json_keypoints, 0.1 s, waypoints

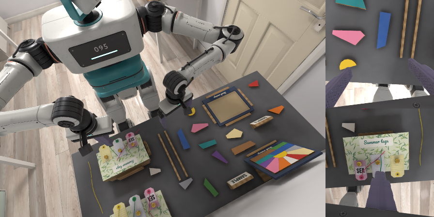R 416 -106 1004, -1 0 -100, -16 -99 0, 0. L 378 190 908, 0 0 -100, 26 -96 0, 128. Base. Camera 680 73 1598, -47 10 -88, 36 93 -9
{"right": {"points": [416.8, -105.5, 1123.6, 417.8, -95.7, 1003.6, 414.5, -115.5, 1003.6]}, "left": {"points": [377.6, 190.0, 1028.1, 397.3, 118.8, 908.2, 358.5, 261.1, 908.1]}, "base": [0.0, 0.0, 0.000]}

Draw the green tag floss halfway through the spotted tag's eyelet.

{"right": {"points": [420.2, -106.8, 1109.5, 421.2, -97.0, 989.5, 418.2, -116.8, 989.5]}, "left": {"points": [378.1, 190.4, 1028.0, 397.9, 119.0, 908.2, 358.2, 261.2, 907.9]}}
